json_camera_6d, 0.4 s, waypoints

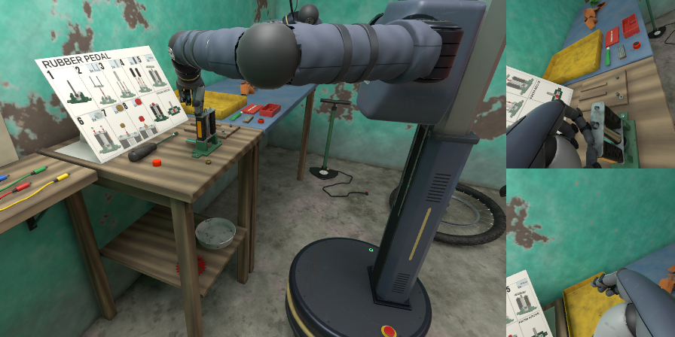R -8 -475 1086, -76 65 -5, -47 -49 73, 96, tips 15 -12 123, 21 106 124, 4 106 125, -13 107 122, -28 104 102. L -157 -152 847, -3 88 48, 11 48 -87, 0, tips 18 -34 106, 20 -55 108, 7 -45 63, -10 -43 56, -22 -42 51. Base. Camera 1190, 3 -88 -48
{"right": {"position": [-0.008, -0.475, 1.086], "rotation": [-0.449, -0.577, -0.682, -0.475, -0.493, 0.729], "gripper": 0.096, "thumb": [0.015, -0.012, 0.123], "index": [0.021, 0.106, 0.124], "middle": [0.004, 0.106, 0.125], "ring": [-0.013, 0.107, 0.122], "little": [-0.028, 0.104, 0.102]}, "left": {"position": [-0.157, -0.152, 0.847], "rotation": [0.993, -0.027, 0.113, 0.112, 0.477, -0.872], "gripper": 0.000, "thumb": [0.018, -0.034, 0.106], "index": [0.020, -0.055, 0.108], "middle": [0.007, -0.045, 0.063], "ring": [-0.010, -0.043, 0.056], "little": [-0.022, -0.042, 0.051]}, "base": [0.000, 0.000, 0.000]}

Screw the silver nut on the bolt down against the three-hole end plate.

{"right": {"position": [-0.009, -0.474, 1.086], "rotation": [-0.450, -0.577, -0.682, -0.475, -0.493, 0.729], "gripper": 0.096, "thumb": [0.015, -0.012, 0.123], "index": [0.021, 0.106, 0.124], "middle": [0.004, 0.106, 0.125], "ring": [-0.013, 0.107, 0.122], "little": [-0.028, 0.104, 0.102]}, "left": {"position": [-0.158, -0.151, 0.847], "rotation": [0.993, -0.027, 0.113, 0.112, 0.476, -0.872], "gripper": 0.008, "thumb": [0.018, -0.029, 0.106], "index": [0.021, -0.060, 0.108], "middle": [0.007, -0.044, 0.062], "ring": [-0.010, -0.043, 0.055], "little": [-0.021, -0.042, 0.051]}, "base": [0.000, 0.000, 0.000]}
